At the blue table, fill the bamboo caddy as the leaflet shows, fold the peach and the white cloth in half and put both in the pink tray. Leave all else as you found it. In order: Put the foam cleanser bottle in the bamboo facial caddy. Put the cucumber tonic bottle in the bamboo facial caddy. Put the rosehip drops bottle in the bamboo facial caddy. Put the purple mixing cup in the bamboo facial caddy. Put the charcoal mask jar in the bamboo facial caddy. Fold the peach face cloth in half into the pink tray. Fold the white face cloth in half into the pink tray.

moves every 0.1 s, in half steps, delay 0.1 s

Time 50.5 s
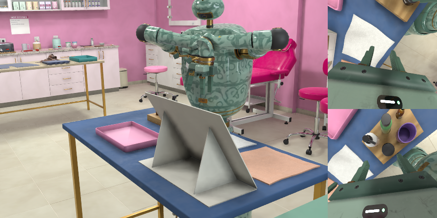C514 R529585687479598498492500600079e478518721 L547583651498600503565500576046e619525630

B519552524
B521558526
B522562528
B522564529
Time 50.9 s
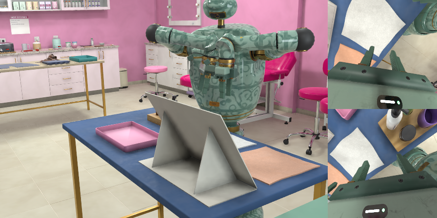C514 R546585664479598497485500599079e493518694 L567583629497600502560500580046e640525613

B523564529
B522562528
B521558527
B519553524
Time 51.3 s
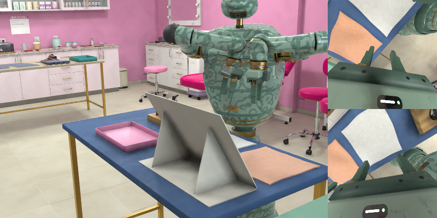C514 R570585636479598495477500597079e514518662 L593583603497600503553499585046e667525595

B517547521
B514539518
B511529514
B507519509
